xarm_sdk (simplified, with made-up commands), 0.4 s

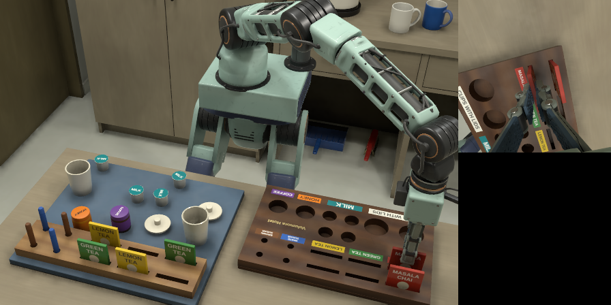R 497 476 87, 1 0 -100, 100 -1 1, 6. Base. Camera 1372 365 965, -76 -23 -61, -29 96 0
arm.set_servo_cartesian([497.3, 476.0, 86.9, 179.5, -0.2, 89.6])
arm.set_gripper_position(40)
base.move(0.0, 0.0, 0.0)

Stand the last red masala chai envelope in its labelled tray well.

arm.set_servo_cartesian([497.4, 476.0, 79.1, 179.5, -0.2, 89.6])
